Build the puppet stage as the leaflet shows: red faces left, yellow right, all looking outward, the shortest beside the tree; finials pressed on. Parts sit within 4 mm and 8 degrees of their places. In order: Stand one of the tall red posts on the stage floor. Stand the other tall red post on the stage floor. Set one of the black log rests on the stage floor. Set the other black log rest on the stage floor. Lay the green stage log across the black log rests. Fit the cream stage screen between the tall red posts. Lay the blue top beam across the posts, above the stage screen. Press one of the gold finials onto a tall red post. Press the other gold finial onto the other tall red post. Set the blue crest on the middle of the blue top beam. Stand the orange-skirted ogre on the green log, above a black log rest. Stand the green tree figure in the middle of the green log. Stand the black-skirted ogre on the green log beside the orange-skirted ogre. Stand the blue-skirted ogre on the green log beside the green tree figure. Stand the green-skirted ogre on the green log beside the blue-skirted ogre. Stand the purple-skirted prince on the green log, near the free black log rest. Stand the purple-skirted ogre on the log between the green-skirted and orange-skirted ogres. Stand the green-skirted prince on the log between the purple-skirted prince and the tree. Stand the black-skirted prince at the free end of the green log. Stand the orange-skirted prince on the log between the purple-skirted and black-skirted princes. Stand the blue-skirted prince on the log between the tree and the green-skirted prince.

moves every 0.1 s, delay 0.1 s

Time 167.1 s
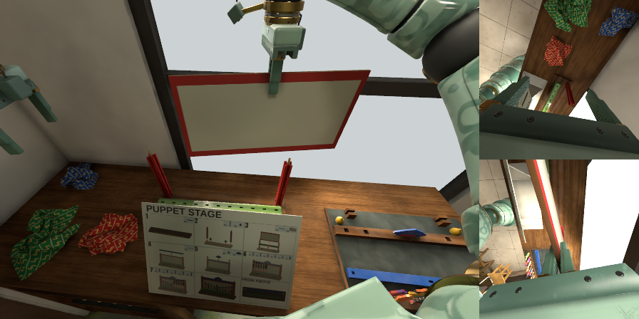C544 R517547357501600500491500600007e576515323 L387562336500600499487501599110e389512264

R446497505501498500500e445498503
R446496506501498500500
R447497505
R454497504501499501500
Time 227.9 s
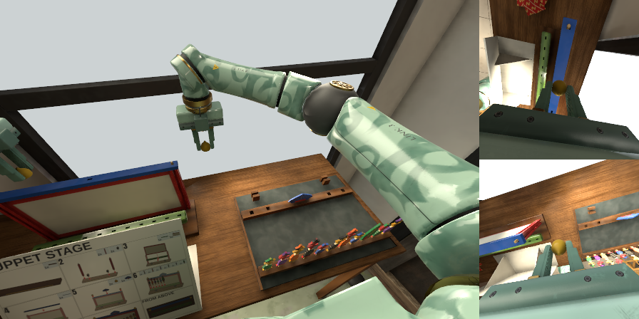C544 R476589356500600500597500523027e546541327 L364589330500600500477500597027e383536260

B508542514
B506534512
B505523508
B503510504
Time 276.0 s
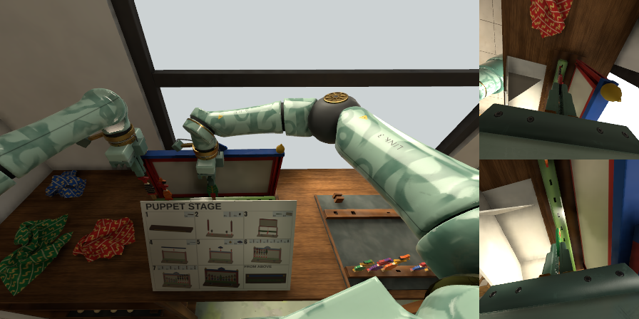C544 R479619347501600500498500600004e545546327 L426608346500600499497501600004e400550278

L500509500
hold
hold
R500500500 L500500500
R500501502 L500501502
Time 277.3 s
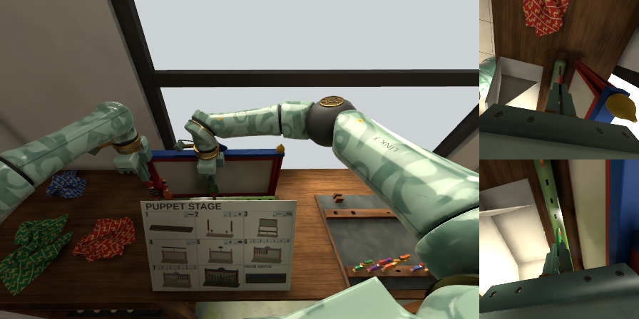C544 R479622349501600500497501600004e544548327 L426615348501600500498500600004e404555280

R501505500 L500505500
R500504499 L500504500
R500504499 L501504499
R500505499 L500504499
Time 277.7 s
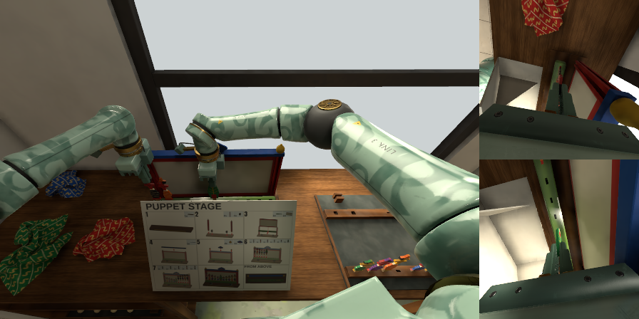C544 R479625349501600499497501600004e544549327 L426617348501600500498500600004e404556280

L500503499
R500501500
hold
L500500500
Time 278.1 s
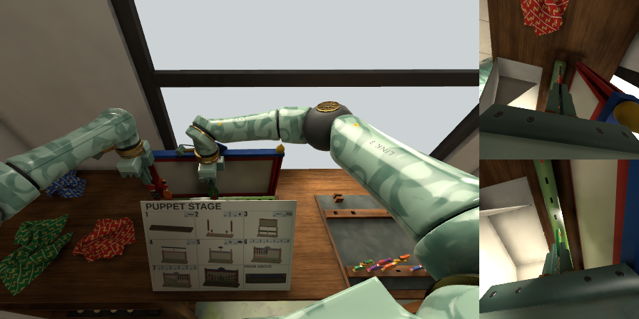C544 R479626349501600499497501600004e543550327 L426618348500600500498500600004e404557279

hold
hold
R500501500500500501510 L500500499500500500510
R500501500500500501506 L500500499500500500507
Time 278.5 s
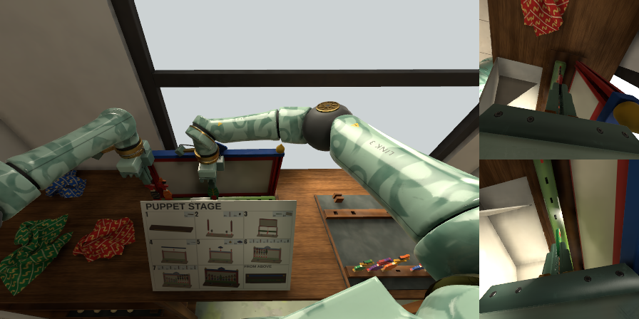C544 R479626349501600499497501600004e543550327 L426618348500600500498500600004e405557280

L500500500
R501499499
hold
hold
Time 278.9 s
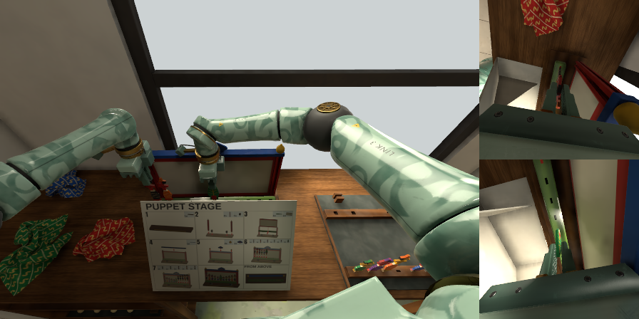C544 R479626349500600499497501600010e544550327 L426619348501600500498500600011e405557279

hold
hold
hold
hold
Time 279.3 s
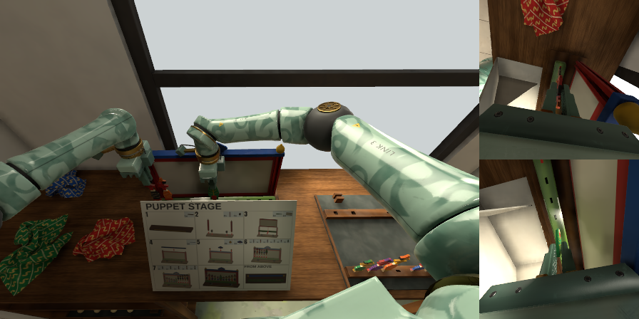C544 R479626349500600499497501600010e544550327 L426619348501600500498500600011e405557279

hold
hold
hold
hold
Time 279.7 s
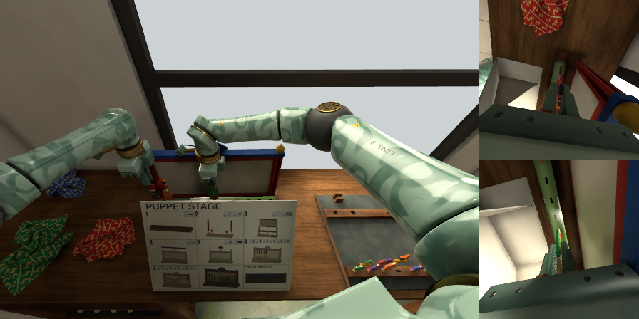C544 R479626349500600499497501600010e544550327 L426619348501600500498500600011e405557279

hold
hold
hold
hold
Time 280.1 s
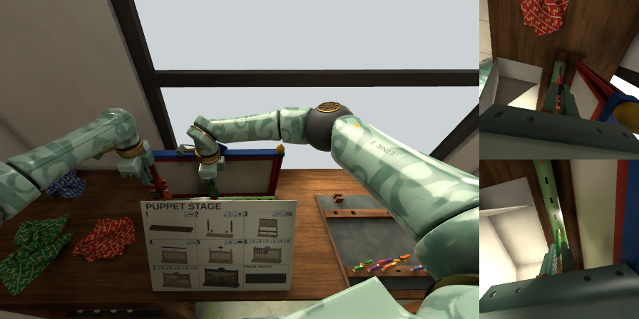C544 R479626349500600499497501600010e544550327 L426619348501600500498500600011e405557279

R500485499 L500486499
R500469499 L502472499
R502457501500499500500 L513469495500497500500
R507453502500497500500 L525474490500493500500
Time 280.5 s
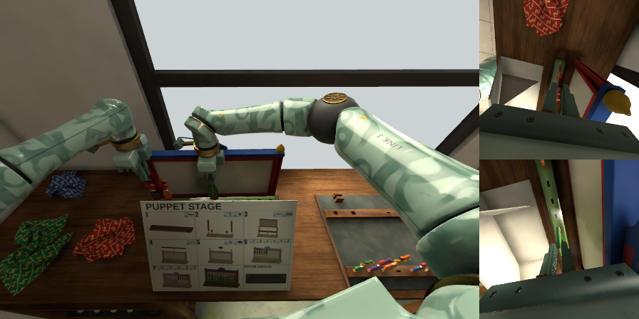C544 R479617349500600499497501600010e545546327 L427611348501600500497500600011e404554279

R519461508500491500500 L535482487500488500500
R531472514500485500500 L541489485500485500500
R534480515500483500500 L541493485499483500500
R532484514500482499500 L538494486499482499500
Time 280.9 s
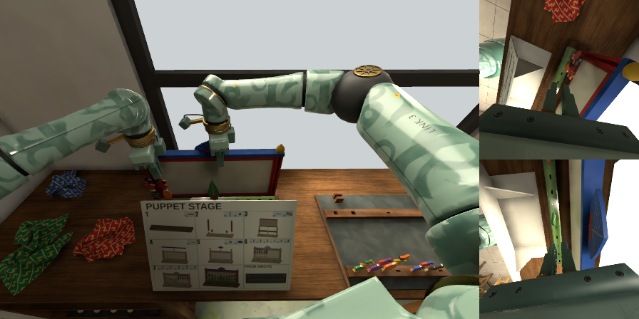C544 R490601355500600500477500597010e556534328 L445604341500600500474500597011e404548281

R529486512500482499500 L535495486500483499500
R527486512500482500500 L534494487500483500500
R528487512500482500500 L535494487500483500500
R529487513500483500500 L538494486500483500500
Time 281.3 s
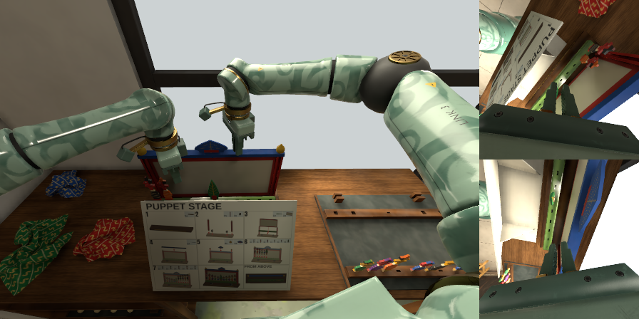C544 R503595360500600500451500587010e567529328 L461601336500600500450500587011e410544284

R531485514500483500500 L540494485500482500500
R532484514500483500500 L540493485500483500500
R531485513500485500500 L536494486500487499500
R526488512501489500500 L529495488500491499500
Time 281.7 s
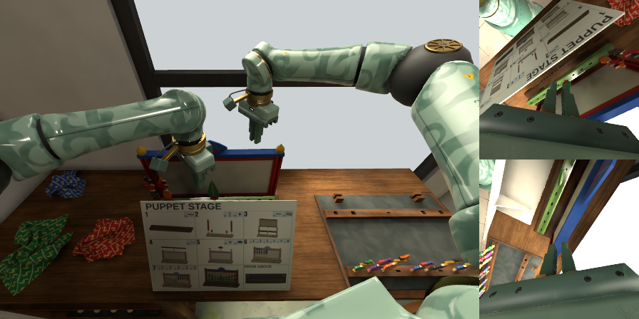C544 R515589366499600500433500574010e573526326 L476599330500600500432500573011e416540287

R515493507 L516497493
R504497502500499499500 L505499498500499500500
hold
hold
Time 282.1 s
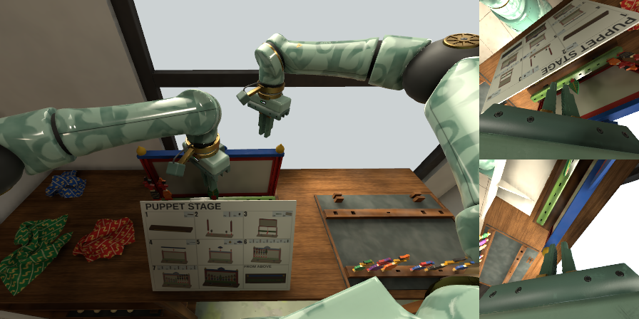C544 R521587369500600500427500569010e578524325 L482598327500600500428500569011e421537289

hold
hold
B500498498
B499494491
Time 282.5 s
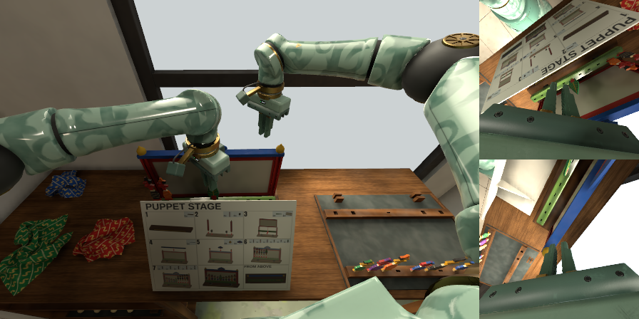C544 R521587369500600500427500569010e577524325 L482598328500600500428500569011e421538289

B498488482
B497481473
B497475464
B496470456
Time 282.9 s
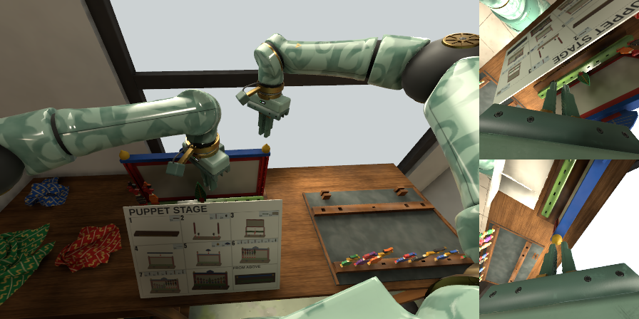C544 R521587369500600500428500569010e575524325 L482598328500600500428500569011e419538287

B494465449
B493461443
B493458438
B492455434
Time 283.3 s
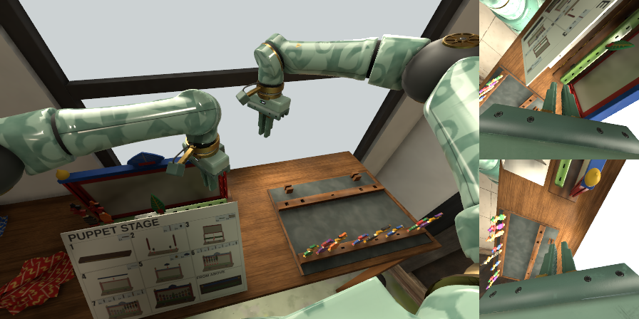C544 R521587369500600500428500569010e578524325 L482598328500600500428500569011e421538289

B491453432
B491452430
B491452430
L500499498 B492453431
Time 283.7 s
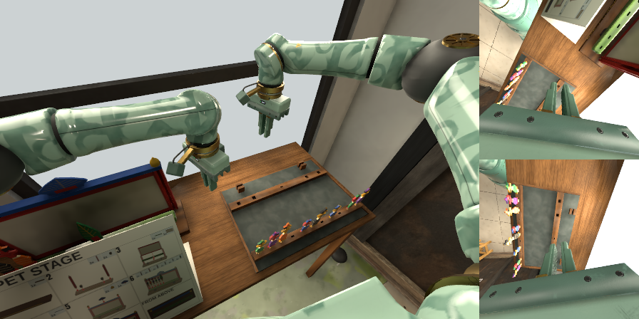C544 R521587368500600500428500569010e572524326 L482598327500600500428500569011e417538286

R500499498 B492455434
B493458438
B493461443
B494465449
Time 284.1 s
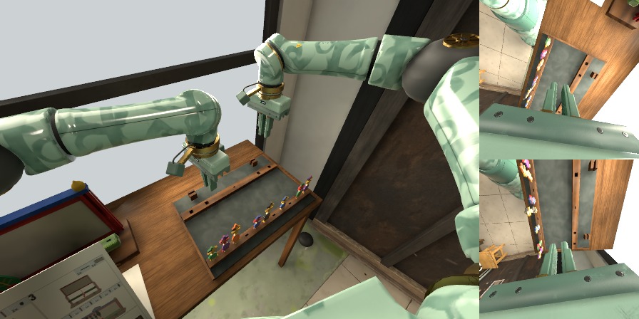C544 R520587368500600500427500569010e573524325 L482598327500600500428500569011e417538286

B495470456
B496475463
B497481472
B499487482
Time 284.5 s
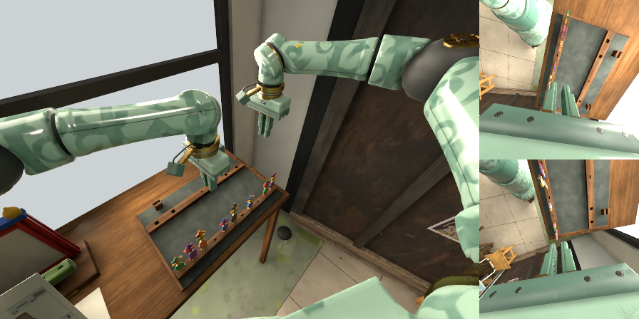C544 R520587368500600500427500569010e575524325 L482598327500600500428500569011e419538287

B500493491
hold
hold
hold
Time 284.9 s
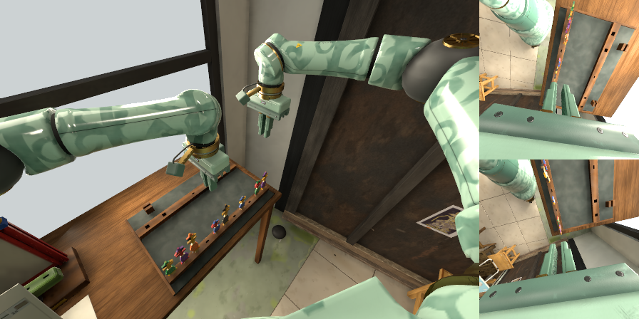C544 R520587368500600500427500569010e578524324 L482598327500600500428500569011e421537289

hold
hold
hold
hold
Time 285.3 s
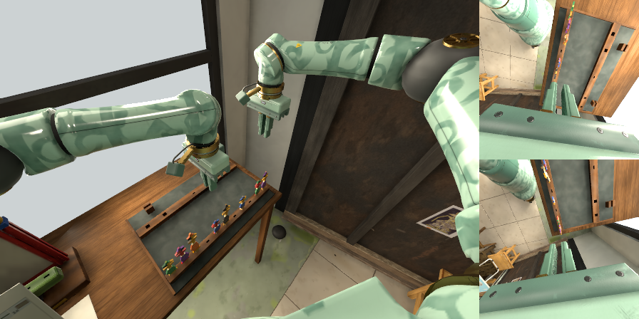C544 R520587368500600500427500569010e577524325 L482598327500600500428500569011e421538289

R500501499500500500530 L500502499500500500529
R500512499 L500512499
R500524499 L500525499
R500536499 L499537500
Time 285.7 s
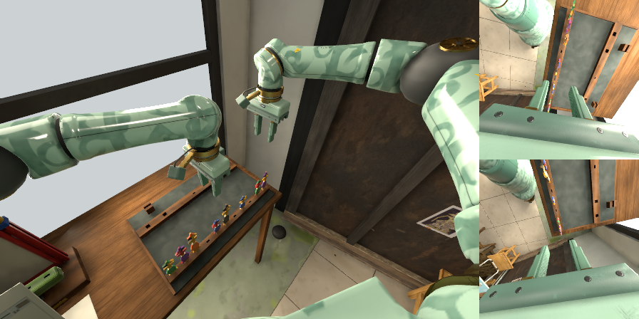C544 R520591368500600500428500569040e577525325 L482602327500600500428500569040e421539289

R500544499 L499545500
R500546499 L499547499
R500546499 L499547498
R500547498 L499548499
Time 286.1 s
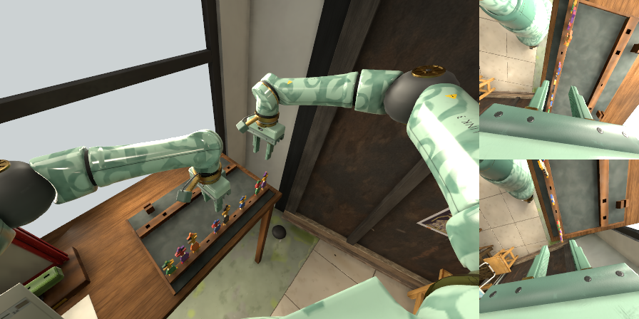C544 R521610368500600500427500569040e577535326 L481622327500600500428500569040e422551288

R500547498 L500547499
R499546499 L500543499
R499545499 L500538499
R500542499 L499528499
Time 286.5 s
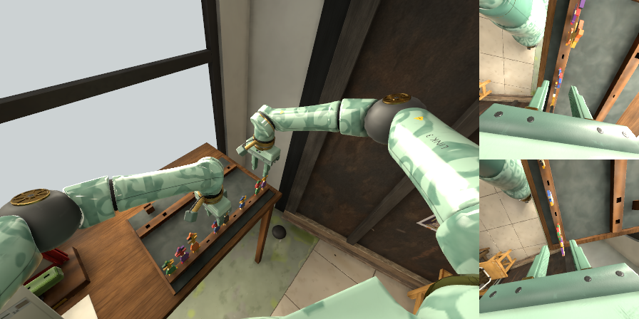C544 R520634367500600499427500569040e572550327 L481645327500600499428500569040e427567285

R501537499 L500517500
R500526499 L500507500
R500516499 L500502499
R500507500
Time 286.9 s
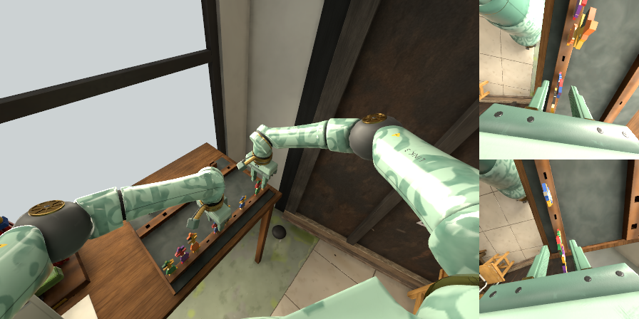C544 R520646367500600500427500569040e569556326 L481649327500600500428500569040e428570284

hold
hold
R500500499500500500460 L500499500500500499460
hold
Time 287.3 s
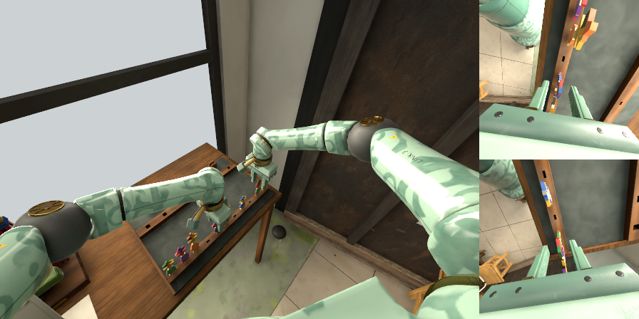C544 R520647367500600500427500569040e569558326 L481649327500600500428500569039e428570284

L500500499500500500500
R500499500
hold
L500500500
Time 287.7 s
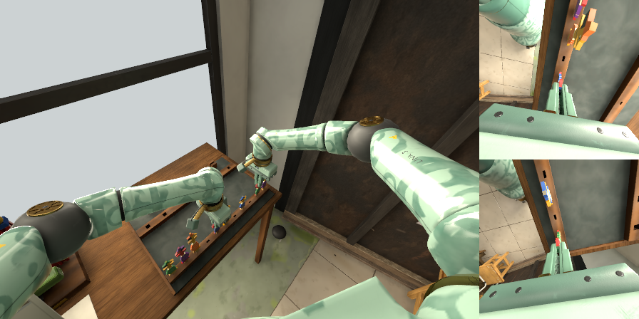C544 R520647367500600500427500569004e569558326 L481649327501600500428501569004e428570284

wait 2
R500491500 L500491500
R500481498 L500481500
R501472492500503500500 L499470501500503500500
R503466485500507500500 L497462503500507500500
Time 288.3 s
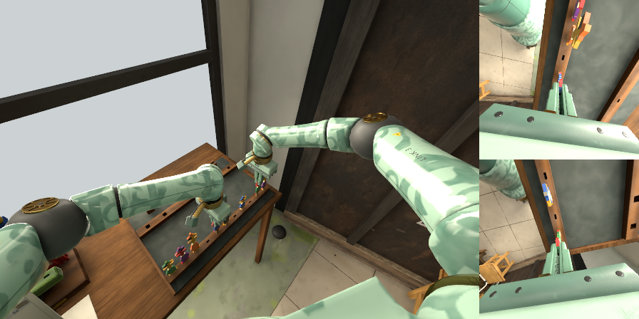C544 R520643367500600500427500569004e570555326 L481645327501600500428501569004e426568284

R505465479500511500500 L496459505500511500500
R505468476499515500500 L495460506499515500500
R505471476499517500500 L495463506499517501500
R505473477499517500500 L495465506500517501500
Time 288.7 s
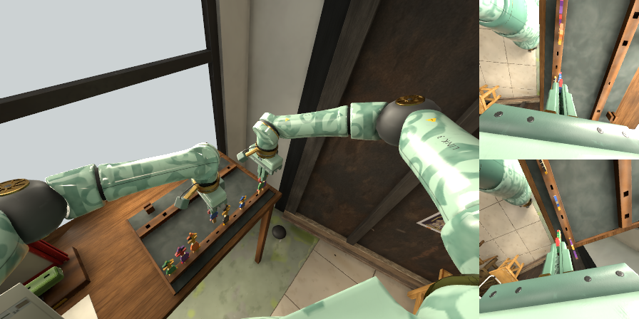C544 R522628359500600501439499580004e580546325 L479628329501600500440501580004e422558287

R504474478499518500500 L496467506500517500500
R504475479499518499500 L496468505500517500500
R504475479499517499500 L495468505500517500500
R504474478500517500500 L495467505500516500500
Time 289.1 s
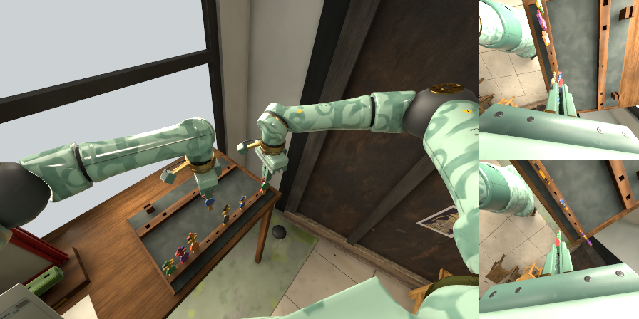C544 R524617349500600500463500593004e587540323 L477613332501600500463500593004e420551288

R505472477500517500500 L495464506500516501500
R505471475499516500500 L495462506500516501500
R505473477499513500500 L496465506500513500500
R504477481499510500500 L496471505500509500500
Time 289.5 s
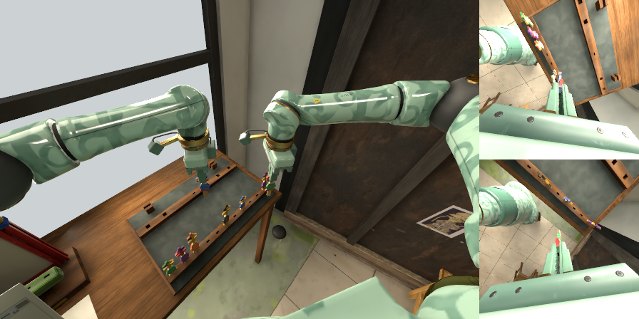C544 R526605339500600501488499599004e594535320 L475597335500600500488500599004e420542288

R502487489 L498484502500505500500
R500496496
R499500500500500500500 L500500501
hold
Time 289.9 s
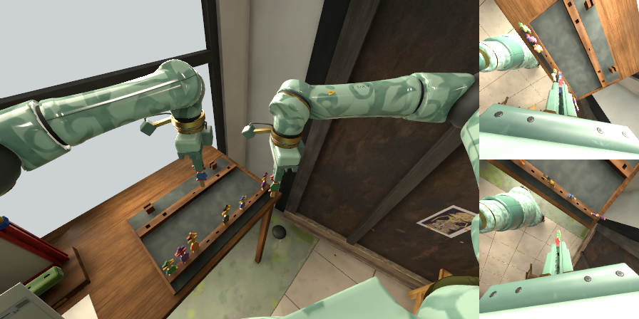C544 R527598334500600500497500600004e596533318 L474589336500600500497500600004e420538288

hold
R500499499 B501504506
B502512516
L497500499 B503521527
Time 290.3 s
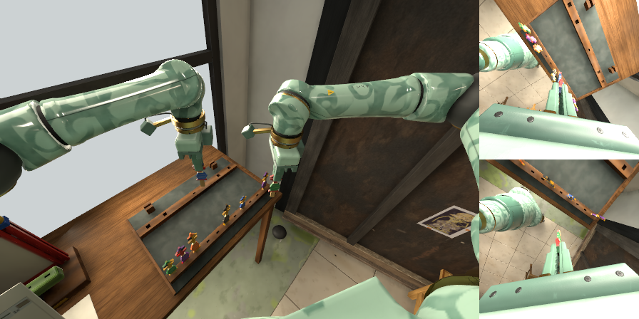C544 R527598334500600500497500600004e596533318 L474589336500600500497500600004e419538288

R495499499500500499500 B505529537
R496499499 B506536547
B506543555
B506549562
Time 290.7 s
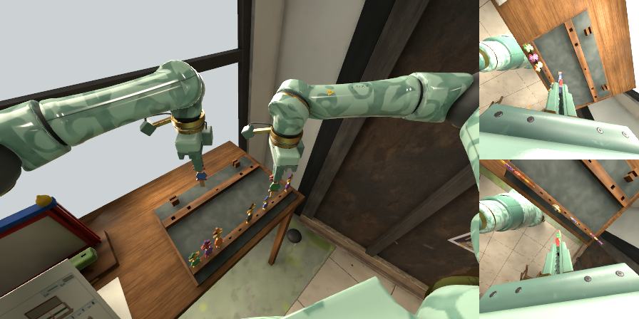C544 R527598334500600500497500600004e596533318 L474590336500600500497500600004e420538288

B507553568
B507556573
B507558576
B507559576
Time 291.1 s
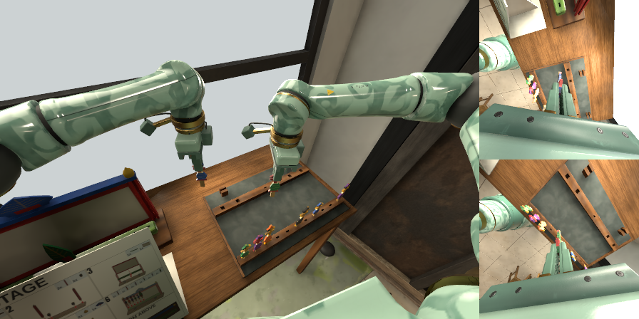C544 R527598334500600500497500600004e596533318 L474590336500600500497500600004e420538288

B507558575
B507557573
B506554570
B506549564
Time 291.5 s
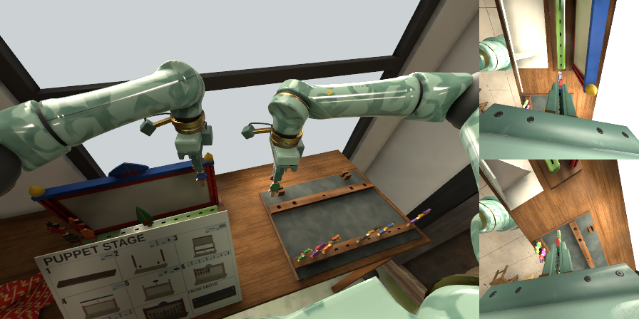C544 R527598334501600500497500600004e596532318 L474590336501600500497500600004e420538288

B506543556
B506537548
B505530539
B503522529
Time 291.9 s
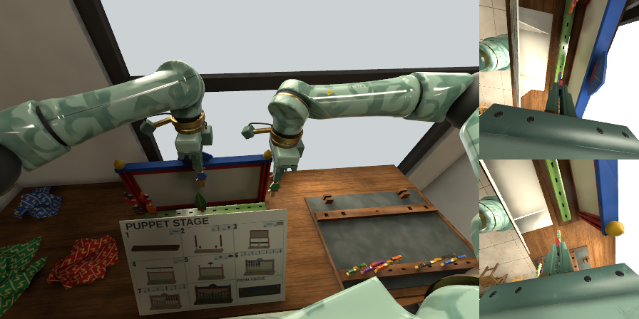C544 R527598334501600500497500600004e597532318 L474590336501600500497500600004e420538288

B502514518
hold
hold
hold
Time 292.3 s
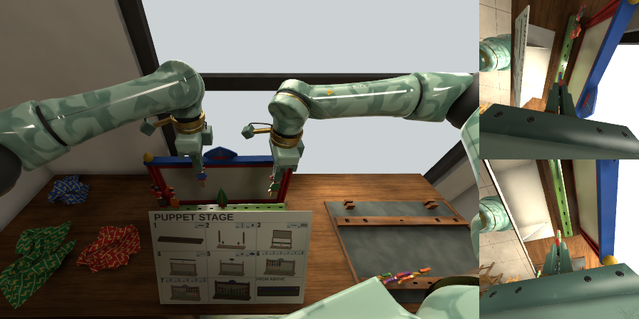C544 R527598334501600500497500600004e597533319 L474590336501600500497500600004e421538289

hold
hold
hold
hold
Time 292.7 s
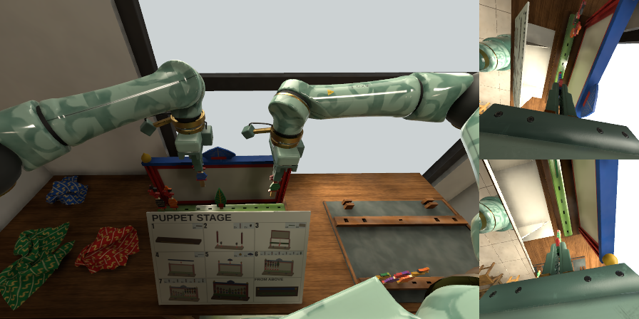C544 R527598334500600500497500600004e596533318 L474590336500600500497500600004e420538288

hold
hold
hold
L500510500
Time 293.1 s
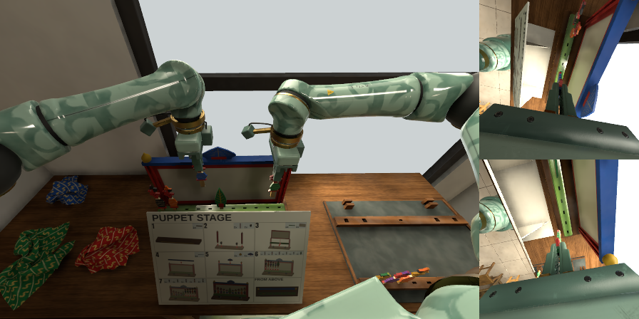C544 R527598334500600500497500600004e596533318 L474590336500600500497500600004e420538288

L501523501
L501534502
L501541503
L501544503
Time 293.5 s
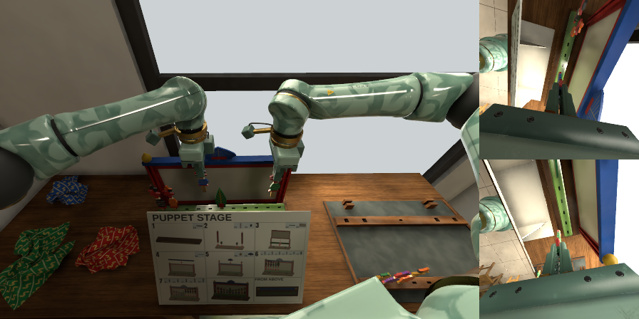C544 R527598334500600500497500600004e596533318 L474599337500600500497500600004e420544288

L501544502
L501539502500501500500
L501533502
L501524501
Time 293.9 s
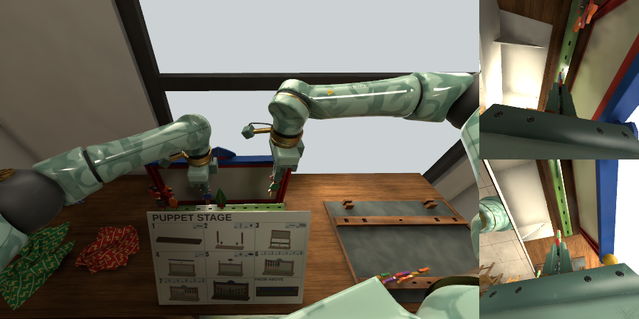C544 R527598334500600500497500600004e596533318 L475618338500600499497501600004e424556288

L500515500
L500507499
hold
hold
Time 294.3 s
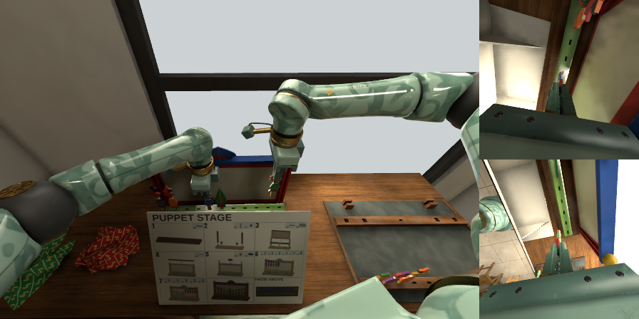C544 R527598334500600500497500600004e596533318 L475626339501600500498500600004e426561287

hold
L499500501
L499500502
L500500503
L500501503
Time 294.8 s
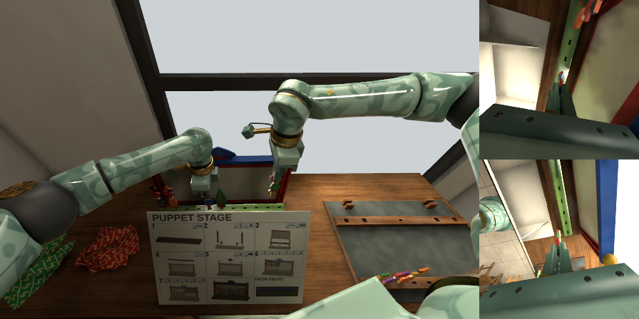C544 R527598334500600500497500600004e596533318 L475626339501600499498501600004e426561287

L500501503
L500501503
L500502502
L500503501
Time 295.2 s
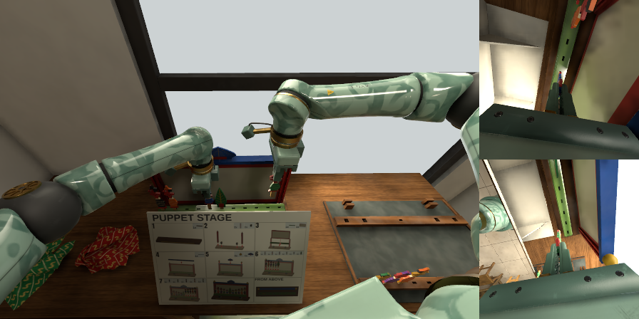C544 R527598334500600500497500600004e596533318 L475627341501600499498501600004e427561287

L500504500500499500500
L500504500
L499504500500500500500
L499505499
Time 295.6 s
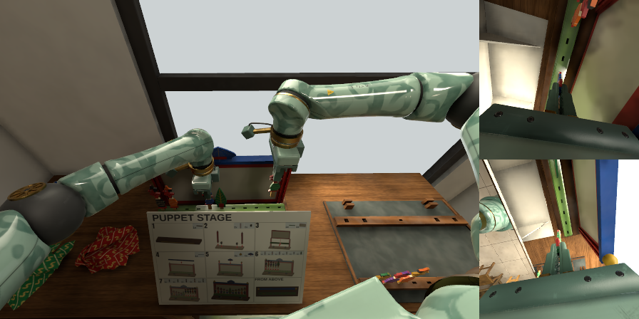C544 R527598334500600500497500600004e596533318 L475628341501600499497501600004e428562287

L500505499
L500505499
L500505499
L500505500
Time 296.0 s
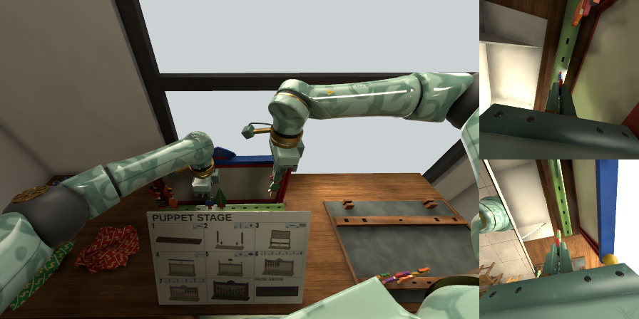C544 R527598334500600500497500600004e596533318 L475631341501600499497501600004e429564287

L500503500
hold
hold
L500500499500500500510
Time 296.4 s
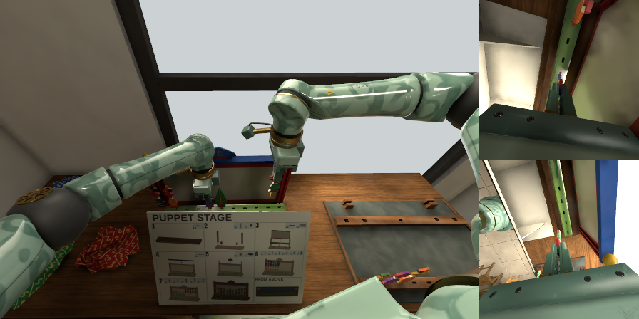C544 R527598334500600500497500600004e596533318 L475632341501600499497501600004e429565286

L500500499500500500506
hold
hold
L500499500
